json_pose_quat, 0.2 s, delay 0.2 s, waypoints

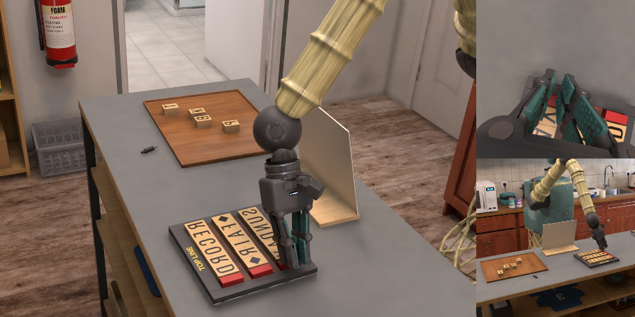R 744 -59 59, 5 42 -91, 100 -10 1, 14. Base. Camera 1303 588 752, -47 -72 -51, -85 53 4
{"arm": {"position": [0.744, -0.059, 0.059], "rotation": [0.142, -0.723, -0.656, -0.162], "gripper": 0.014}, "base": [0.000, 0.000, 0.000]}

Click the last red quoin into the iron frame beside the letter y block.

{"arm": {"position": [0.744, -0.059, 0.079], "rotation": [0.145, -0.722, -0.656, -0.163]}}
